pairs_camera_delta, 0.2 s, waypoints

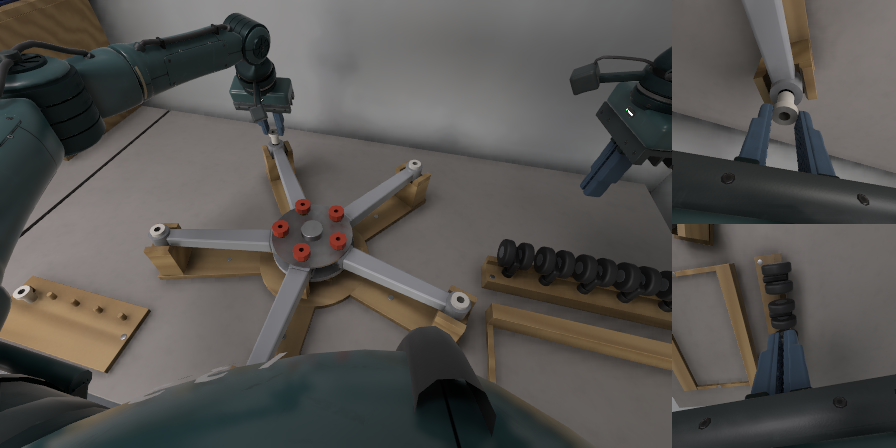R 361 -54 439, -2 67 74, 17 -73 66, 3. L -139 -212 697, 3 41 91, -99 -9 7, 23. Base. Head 15 49. Camera 531, 0 -66 -76

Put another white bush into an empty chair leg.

R: position x=+0 y=+0 z=+0 grip=+4 | L: position x=+0 y=+4 z=+5 rotation rx=+0.0 ry=+0.0 rz=-0.1 grip=-11 | base forward=+0 left=+0 turn_left=+0.0
